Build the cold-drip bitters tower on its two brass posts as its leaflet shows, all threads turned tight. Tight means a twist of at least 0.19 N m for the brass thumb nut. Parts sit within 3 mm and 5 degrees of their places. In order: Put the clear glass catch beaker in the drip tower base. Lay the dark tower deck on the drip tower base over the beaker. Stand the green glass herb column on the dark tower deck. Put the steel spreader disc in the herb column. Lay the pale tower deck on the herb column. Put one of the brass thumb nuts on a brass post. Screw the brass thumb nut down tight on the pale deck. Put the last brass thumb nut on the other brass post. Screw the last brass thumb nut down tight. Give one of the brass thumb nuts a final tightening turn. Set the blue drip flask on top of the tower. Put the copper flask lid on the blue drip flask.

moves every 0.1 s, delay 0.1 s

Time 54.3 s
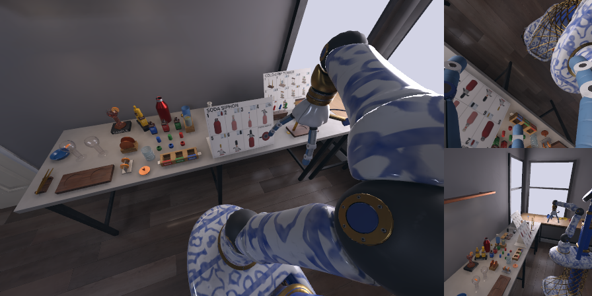C548 R560588335499600499416499446142t500418647i571541647m429541647e540537258

hold
R500497500
R500490500e500491500
R500482500e500482500
R500476500e500477500
R500474500e500478501
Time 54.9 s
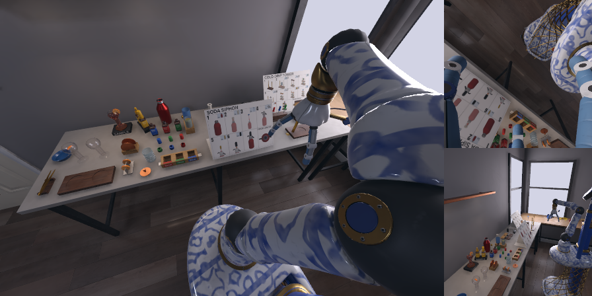C548 R560587335499600500416499446142t500418647i571541647m429541647e540537258

R500475500e500478501
R500479500e500478500
R500483500e500478499
R500490500e500484499
hold
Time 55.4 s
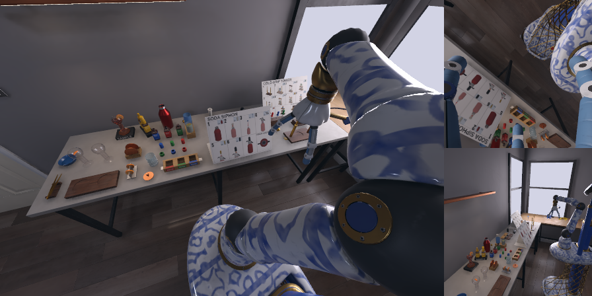C548 R560588335499600499416499446142t500418647i571541647m429541647e540537258

hold
hold
hold
R489504504t500501500i499500500m501500500
R476510508t500507500i494497500m506497500
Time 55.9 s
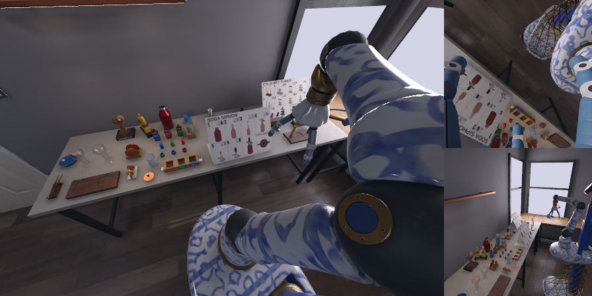C548 R559588336499600500416499446142t500418647i571541647m430541647e540537258

R462516512501500501500t500512500i490494500m510494500
R453520514t500511500i491494500m509494500
R447523516501500502500t500509499i491495499m509495499
R443525517502500502500t500506500i491495500m509495500
R443525518t500505500i490495500m509495500
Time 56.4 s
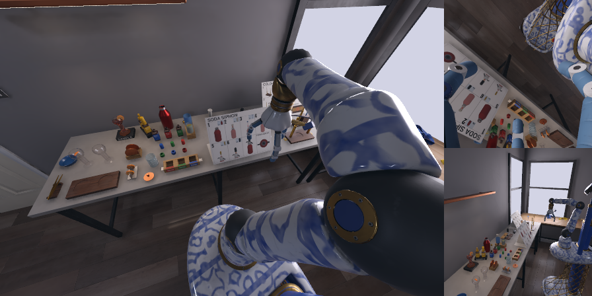C548 R535599343498600501415499447114t500434647i556532647m444532647e537535261

R444525517502500502500t500505500i490494500m510494500
R443525517t500507500i490494500m510494500
R442525517502500502500t500508500i496498500m504498500
R442525518502500503500t500508500i496498500m504498500
R443524518t500508500i497498500m503498500
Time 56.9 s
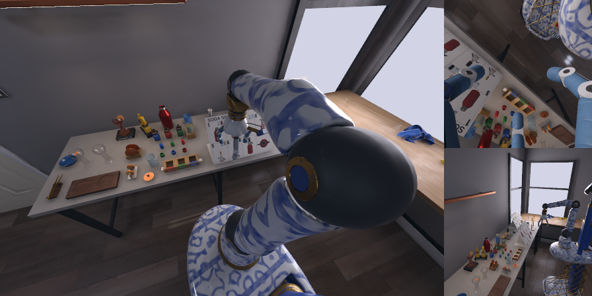C548 R506612352497600503415499447090t500445647i545526647m455526647e527532273

R442525518502500502500t500499500i495497500m505497500
R442525517502500502500t500510499i481489496m519489496
R442525517502500503500t500502500i500500499m501500500
R442525517t500504500i501500500m501500500
R442525517502500502500t500499500i509505501m491505501
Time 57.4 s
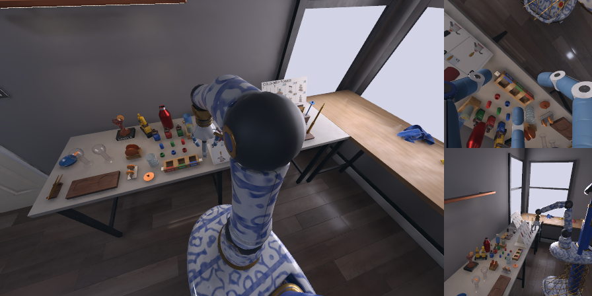C548 R479624359494600505415498447071t500452647i536521645m465521646e513532285

R442525517502500503500i505503501
R441525517502500503500
R442525518502500502500
R442525517502500502500
R443525517503500503500
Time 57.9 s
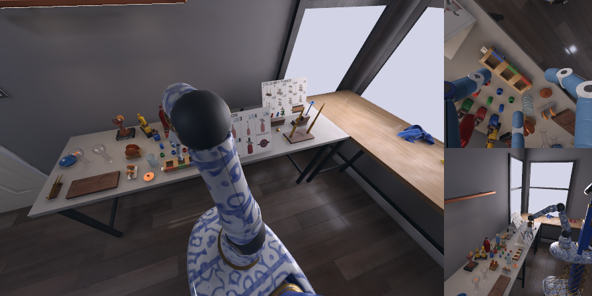C548 R449637368493600507415497447081t500451646i542524647m458524646e492538298

R443525517
R443525517503500502500e460529518
R443525518503500502500e461532517
R442525517503499503500e463536516
R443526517504499503500e465539516
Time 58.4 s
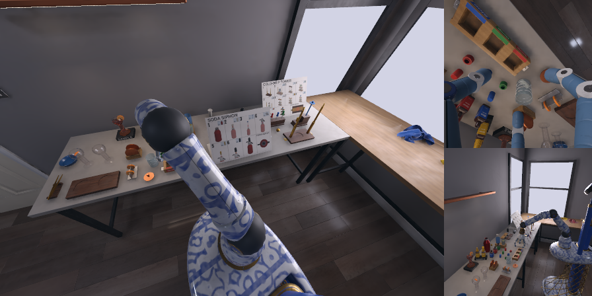C548 R417652377490599510415497447081t500451646i542524647m458524646e468557311

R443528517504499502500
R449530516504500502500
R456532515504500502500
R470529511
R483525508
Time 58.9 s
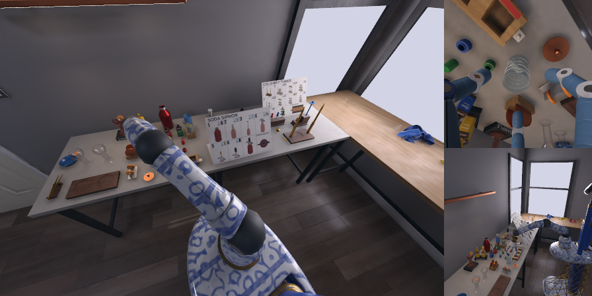C548 R393667384489598515415498447081t500451646i542524647m458524646e453580318

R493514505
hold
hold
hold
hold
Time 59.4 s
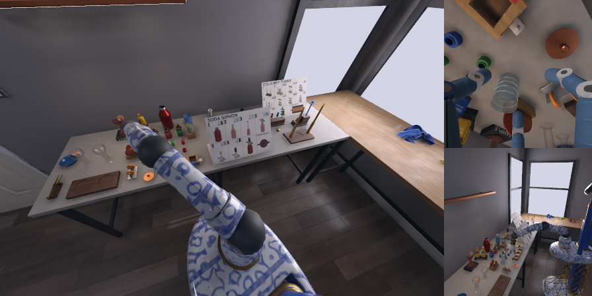C548 R391671386488598516416498446081t500451646i542524647m458524646e452583320

hold
hold
R497497505500506503500
R492493511501514506500
R488490517501523509500
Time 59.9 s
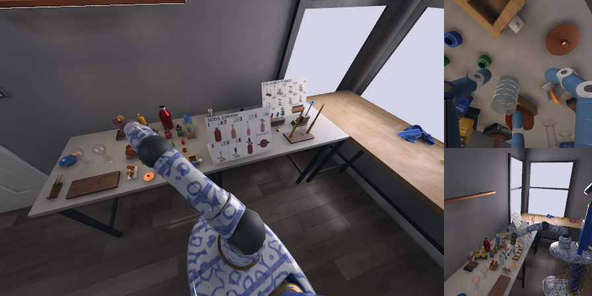C548 R390670387486598517413496451081t500451646i542524647m458524646e452583320

R485490519501528512500
R484492520502532514500
R485495519502533515500
R486500517500531514500
R489505515498526513500
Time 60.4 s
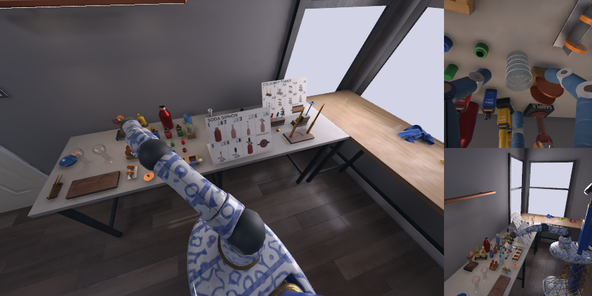C548 R382666398476593530404473506081t500451646i542525647m458524646e450589321

R492512511498518510500
R494515508499511506500
R497511503500504503500
R499504501
hold
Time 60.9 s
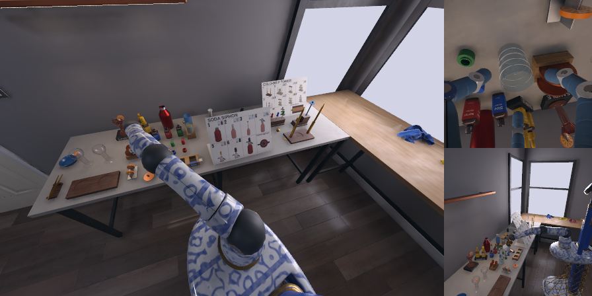C548 R379672401473591533410464524081t500451646i542525647m458524646e449595322

hold
R499509502t500503500i498498500m502499500
R497518504t500505500i496497500m504497500
R497522505t500505500
R497520504t500505500i496498500m504498500
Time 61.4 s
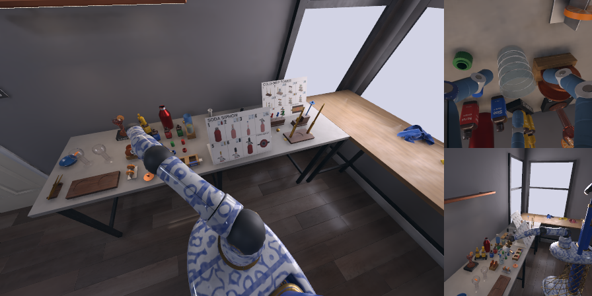C548 R378677403473591533410464524074t500456646i539522647m461522646e449600324

R498515502t500505500i495498500m504498500
R499511502t500505500i495498500m504498500
R499505501t500505500i495497500m504498500
R500502500t500505500i495497500m504498500
Rt500505500i495497500m504498500
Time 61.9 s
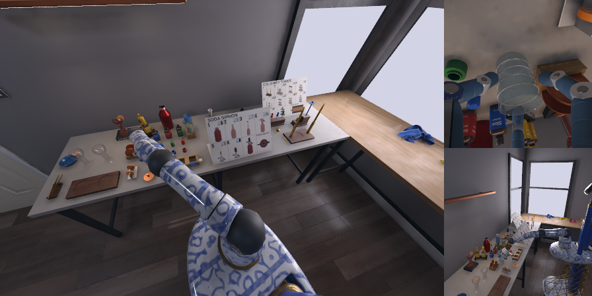C548 R377682403473591533410464524060t500463647i533519647m466520646e449606326

Rt500505500i495497500m504498500
Rt500499500i495497500m499500500
Rt500502499i497498499m503498499
Rt500506498i493496497m508495498
Rt500510497i490494496m513493497
R500498500t500510498i489494496
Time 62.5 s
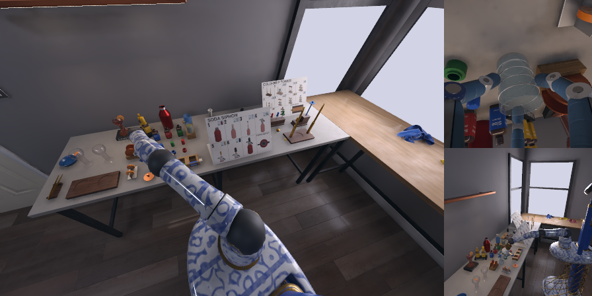C548 R377682403473591533410464524054t500465646i529517646m468518646e449605326

R500492500m511494497
R502483500
R509470498
R517459494e501453484
R526451490500500499500e507442479
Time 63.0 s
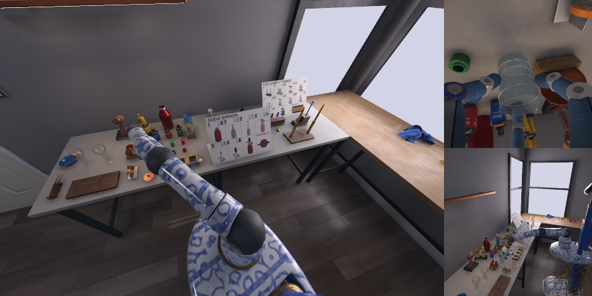C548 R380674403473590533410464524053t500466647i529517646m469518646e450593322

R533446488500499499500e515438479
R538445487e522439480
R540446487500499499500e526444480
R540447487500499499500e528450479
R540447486e530455478
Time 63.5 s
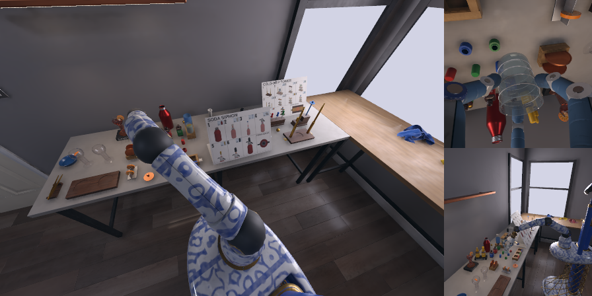C548 R395649398472590533409464522053t500466647i529517646m469518646e458568314

R539447485e530460478
R538447485499501500500
R535449486499502500500
R532452486
R525462489500499499500
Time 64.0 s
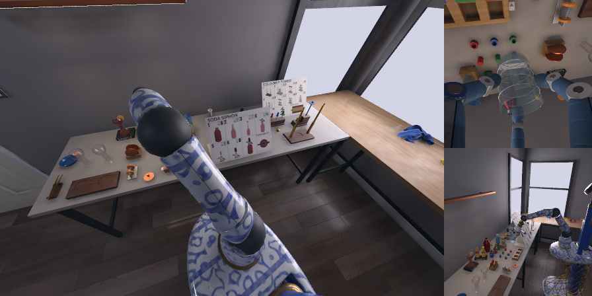C548 R417620389472590533410463523053t500466647i529517646m469518646e478545300

R518473493499498498500
R510485497499498498500i490493497
hold
R500499500500500500500
hold
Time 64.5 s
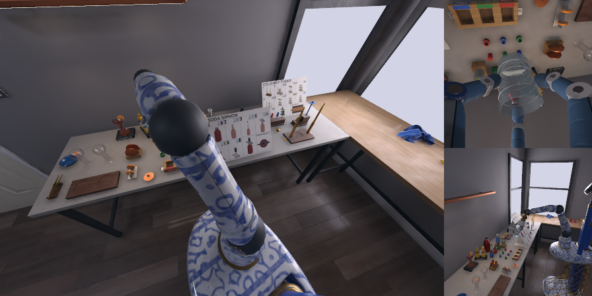C548 R423611387472591532409465521053t500466647i529517646m469518646e482542298

hold
B503496498
B508489494
B515480490
B521471486
